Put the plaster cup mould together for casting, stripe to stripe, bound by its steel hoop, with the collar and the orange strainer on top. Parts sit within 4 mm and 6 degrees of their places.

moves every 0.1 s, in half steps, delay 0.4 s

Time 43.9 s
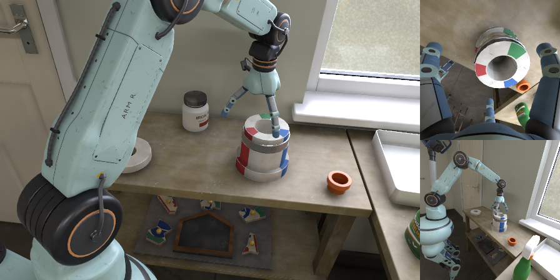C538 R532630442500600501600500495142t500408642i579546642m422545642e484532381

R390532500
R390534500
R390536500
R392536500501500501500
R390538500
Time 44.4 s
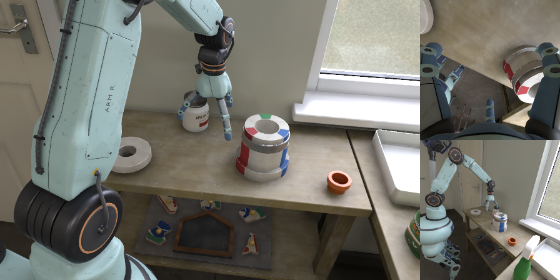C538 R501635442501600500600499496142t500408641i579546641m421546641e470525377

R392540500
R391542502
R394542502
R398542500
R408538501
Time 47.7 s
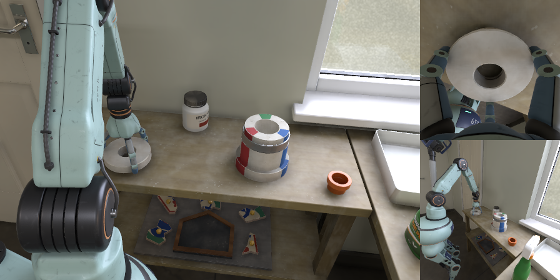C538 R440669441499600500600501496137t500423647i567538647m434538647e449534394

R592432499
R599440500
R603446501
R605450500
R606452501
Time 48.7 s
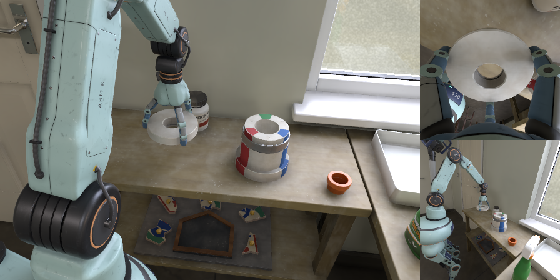C538 R478640442498600500600502496137t500423647i567539647m434538647e462523376

R610470500
R613476499
R615480501
R609490501
R596502500
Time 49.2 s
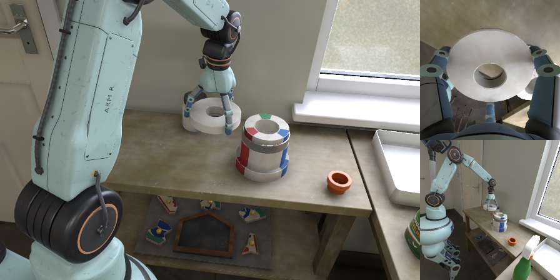C538 R508629442498600501600502495137t500423647i567538647m435539647e472524376

R569514500
R534520501
R511514499
hold
hold
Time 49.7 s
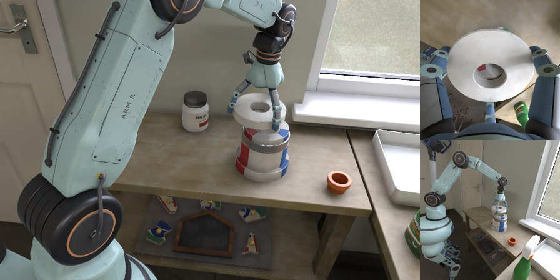C538 R538626442498600501600502496137t500423647i567538647m435539647e486532380

R499498501
hold
R499504501
R499512501
R499518501
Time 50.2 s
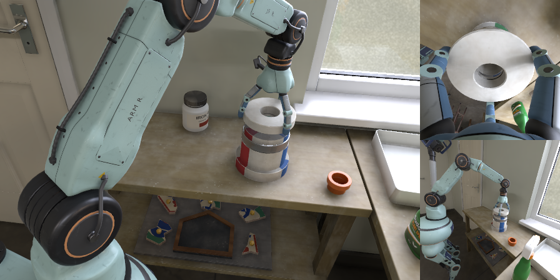C538 R543629442498600501600502495137t500423647i567538647m435539647e489535382

R499522501
R500520500
R499514499
R499510499
R500508500
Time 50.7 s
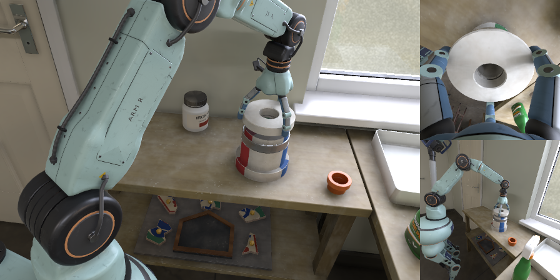C538 R543631442499600501600502495137t500423647i567538647m435539647e489536382

R500504500
hold
hold
R500502500t501508502i488494504m512494503
Rt500499500i500500501m500500501
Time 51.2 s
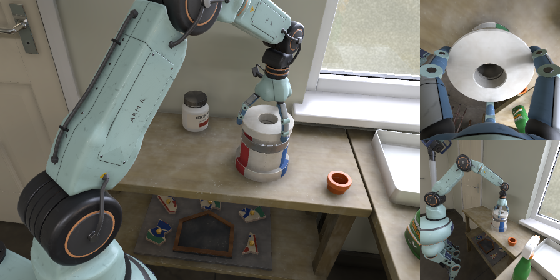C538 R543636442499600501600502495137t500423647i567538647m435539646e490537383

Rt500498500i502501500m498501500
Rt500496500i503502500m497502500
Rt500490497i508505496m491505497
Rt500489495i509505495m490505496
Rt500493496i506504496m493503497
Ri502501498
Ri499500500
hold
Rt500501500
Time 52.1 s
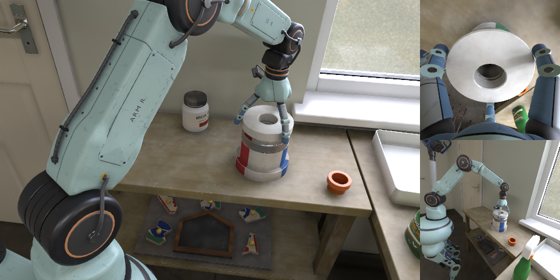C538 R542636442499600501600502495142t500413645i575543644m426543644e490537384

hold
R500490500
R500472500
R500460500
R500460500
R500472500
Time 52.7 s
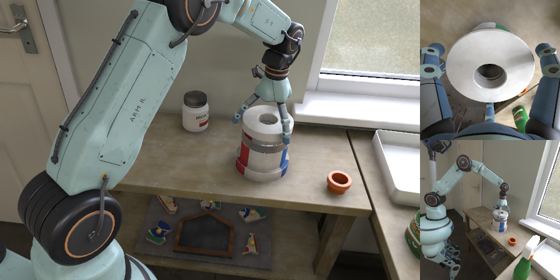C538 R542636442499600501600502495142t500411642i577545643m423544643e490537383

R500486500
hold
hold
hold
R510490495t500510504i490494504m511494503
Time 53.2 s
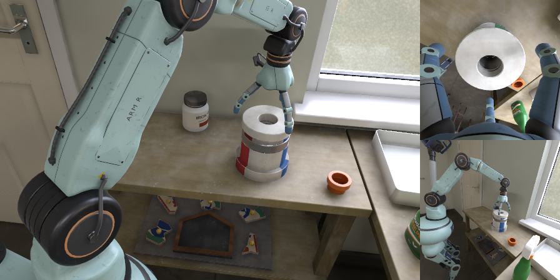C538 R542627442499600501600501495142t500412642i577545643m423544643e488535381

R523478489t500511504
R552468474m509495503
R582466463t500505501i489494501m510494501
R597474455i488493501m512493501
R605488452t500503500i489494500m511493500
R606504450t500509500i490494500m511494500
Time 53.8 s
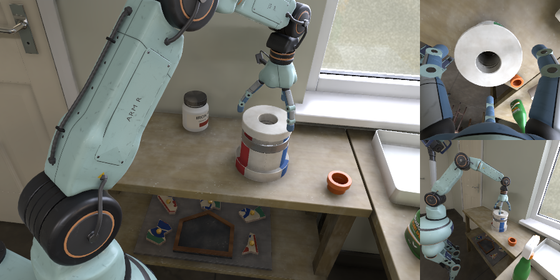C538 R544625442499600501600501496142t500416644i573542644m428542645e489534381

R605522452499500499500t500510500i490494500m510494500
R595546456t500510500i490494500m510495500
R584566460t500509500i496497500m505497500
R569586468t500509500i496498500m503498500
R553600477t500509500
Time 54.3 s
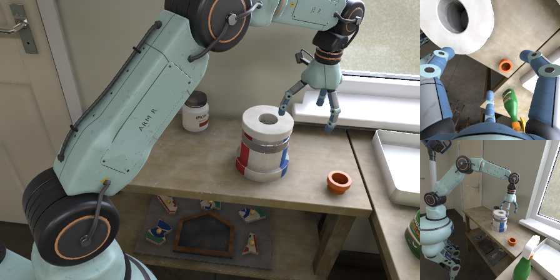C538 R568619431498600501600502496121t500425646i557533647m444532646e503542378

R533606484t500504500i499499500
R518600492500500497500t500502500i492496500m508496500
R508576497t500502500i499499500m501500500
R503546500t500501500m501500500
R500522500t500504500m497501500
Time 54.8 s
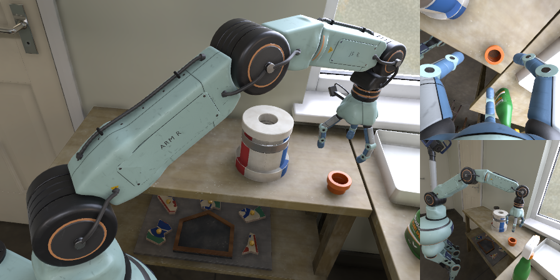C538 R592639420498600501600502496094t500442647i547527647m454527646e519559378

R500506500m498501500
hold
hold
R500506500t500505500i496498500m504497500
R501516501
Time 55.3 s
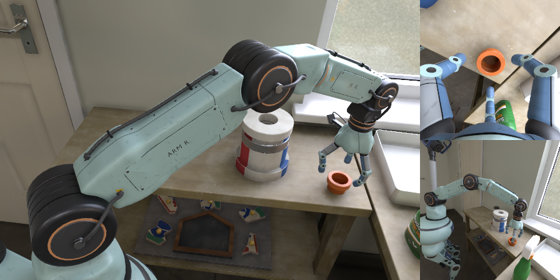C538 R595657419499600500600501495088t500445647i544525647m456526646e523567379

R501528501499500499500t500505500i496498500
R503534500t500505500i496498500m504498500
R500528500t500505500i496498500m504498500
R500518500t500505500i496497500m504498500
R500510500t500505500i496497500m504498500
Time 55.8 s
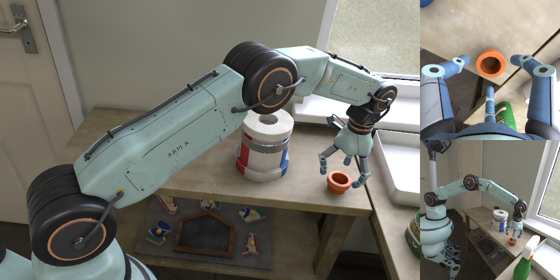C538 R595659419499600500600501495081t500451647i542524647m458524647e523568379

Rt500505500i496497500m504498500
Rt500505500i495498500m504498500
Rt500505500i495498500m504498500
Rt500505500i495498500m504498500
Rt500501500i499499500m501499500
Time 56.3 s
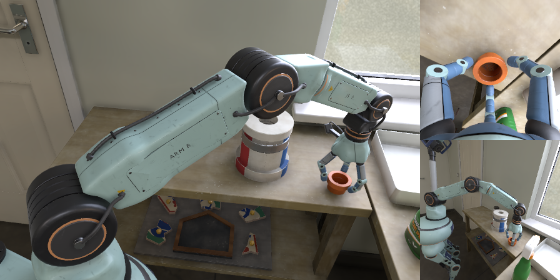C538 R595665419500600500600500495068t500458647i537521647m463521647e524571380

Rt500504499i494496499m506497499
Rt500507498i490494497m510494497
Rt500509497i488493496m512493496
Rm512493497
R500498500m511494497
R500486500i489494497
R500468500
R496438502
R492412503
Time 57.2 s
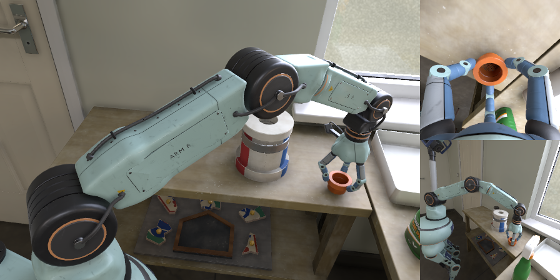C538 R595665419500600500600500495059t500463646i533519646m467519646e524571380

R482398508
R472394513
R460398518
R447402523
R434416529
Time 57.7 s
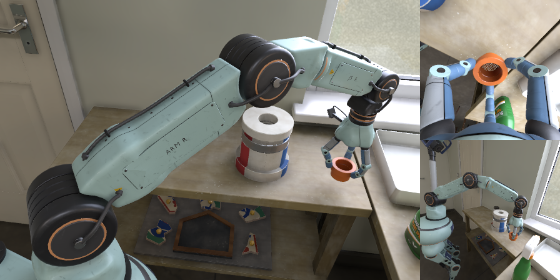C538 R594649419500600500600500495059t500463646i533519646m467519646e521564379

R424428534
R416440540
R409456542
R402472547
R401486545
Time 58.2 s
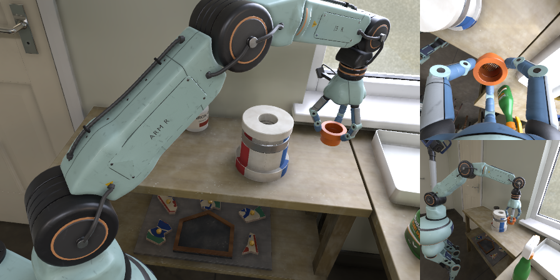C538 R579623425500600500600500496059t500463646i533519646m467519646e510548378

R405502544
R414514539501500501500
R441520527
R467520516
R489514506
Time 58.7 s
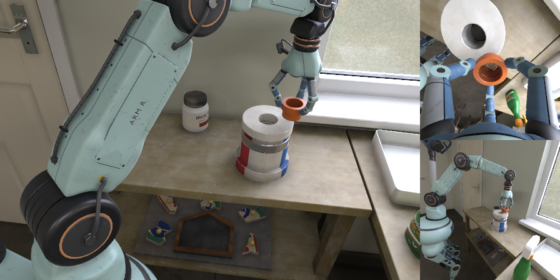C538 R553615437500600500600500495059t500463646i533519646m467519646e493535379

R499506501
hold
hold
R500508500501500501500
R500518500
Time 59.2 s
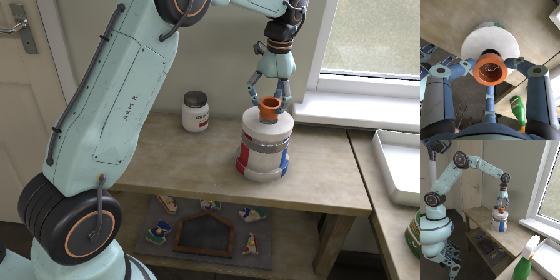C538 R542619442500600500600500495059t500463646i533519646m467519646e486532380

R500528500
R500534500
R500528500
R500520500
R500514500
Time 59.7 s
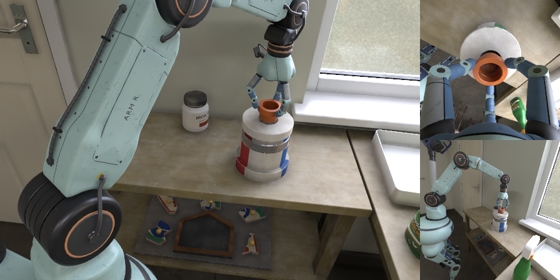C538 R542622442499600501600501495059t500463646i533519646m467519646e487533380

R500512500
hold
hold
Rt500506499i491495498m509496498
Rt500502500i497498500m503499500
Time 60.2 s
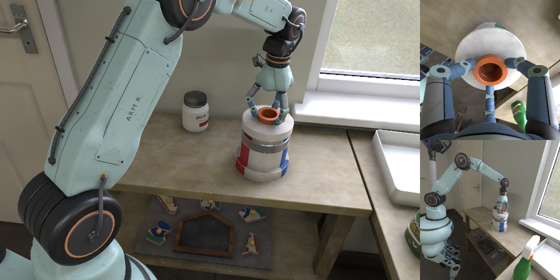C538 R542628442499600501600501495059t500463646i533519646m467519646e488534381

Rt500499500i501501500m499500500
Rt500497500i503502500m497501500
Rt500495500i504503500m496502500
Rt500482500i515509500m485509500
Rt500484500i513508500m487508500
Ri510506500m491506500
Rt500497500m497502500
hold
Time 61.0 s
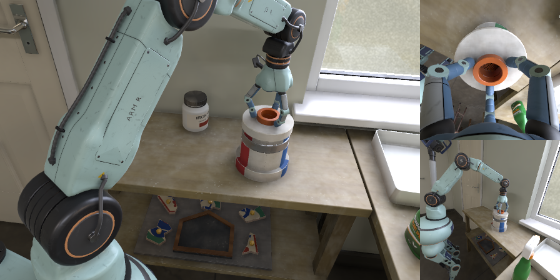C538 R542628442499600501600501495067t500459646i536521647m463521646e488534382

R500498500
R500488500
R500474500
R500448494
R500428482
R500426455
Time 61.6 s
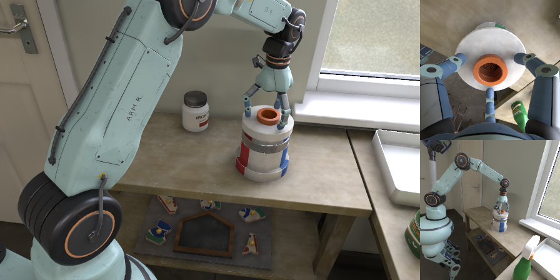C538 R542628442499600501600501495094t500445647i548528647m452528647e488534381

R499438432
R500458419
R501480421
R500496441
R501502463
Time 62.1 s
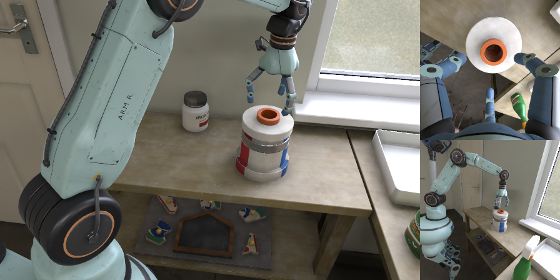C538 R542612435499600501600501496094t500445647i548528647m452528647e485529376

R501502484
hold
R500500500
hold
hold
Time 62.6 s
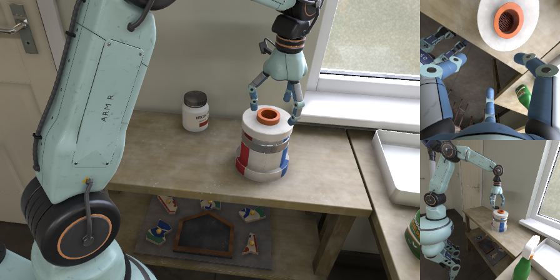C538 R542608419499600501600501495094t500445647i548528647m452528647e479522365

hold
hold
hold
hold
hold
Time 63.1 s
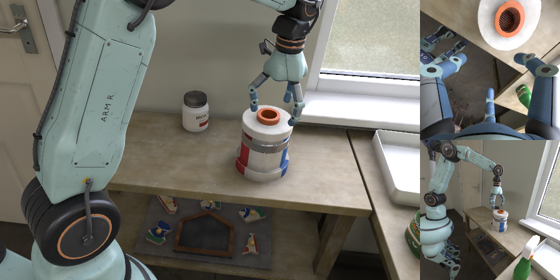C538 R542608419499600501600501495094t500445647i548528647m452528647e479522365

hold
hold
hold
hold
hold
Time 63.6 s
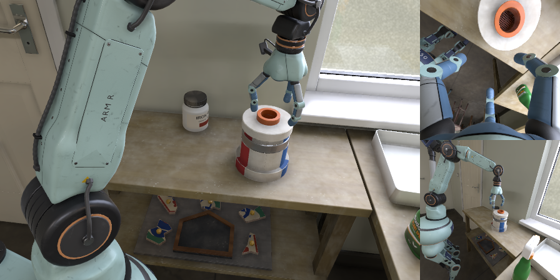C538 R542608419499600501600501495094t500445647i548528647m452528647e479522365

done
